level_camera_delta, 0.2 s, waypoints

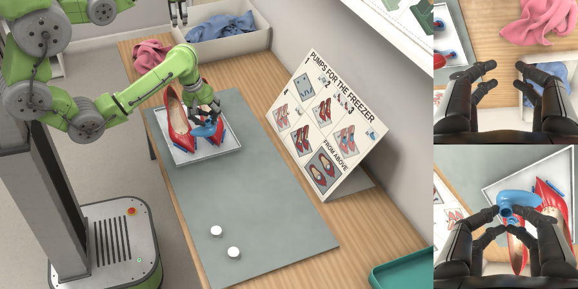R -30 892 979, 26 96 13, -96 26 6, 17, tips 18 -16 147, 18 17 147, -18 7 144, -18 -7 144. L -144 781 1390, 0 100 0, -23 0 97, 29, tips 18 22 147, 18 -22 147, -18 -22 147, -18 22 146. Base. Camera 1041, 0 72 69, 100 0 0

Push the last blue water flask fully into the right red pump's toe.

R482497509501461497485t500505498i500492496m500502500r500498500 L500500499500500499501t500501500i500500500m500500500r500500500 B500500500
